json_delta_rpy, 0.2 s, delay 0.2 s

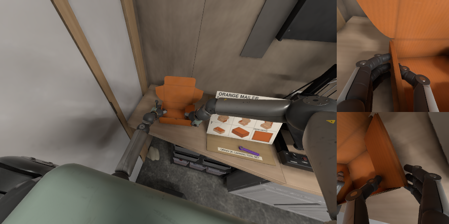R 632 -10 63, 43 22 -87, -19 -93 -32, 54, tips 0 -35 145, 23 33 147, 0 36 147, -23 31 146. L 691 226 44, 85 -6 -52, -5 -100 4, 4, tips 0 11 143, 23 -12 146, 0 -10 145, -23 -9 143. Base. Camera 124 19 718, 62 17 -76, 26 -97 0

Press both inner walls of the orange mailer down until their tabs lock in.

{"right": {"position": {"x": 11.9, "y": 0.7, "z": -0.3}, "rotation": {"roll": -1.8, "pitch": -3.2, "yaw": 4.5}, "grip": 0.23, "thumb": {"thumb_x": 0.0, "thumb_y": 9.4, "thumb_z": -3.0}, "index": {"index_x": 0.0, "index_y": -4.0, "index_z": -1.0}, "middle": {"middle_x": 0.0, "middle_y": -4.0, "middle_z": -1.0}, "ring": {"ring_x": 0.0, "ring_y": -3.9, "ring_z": -1.1}}, "left": {"position": {"x": -0.2, "y": 0.3, "z": 0.1}, "grip": 0.00}}
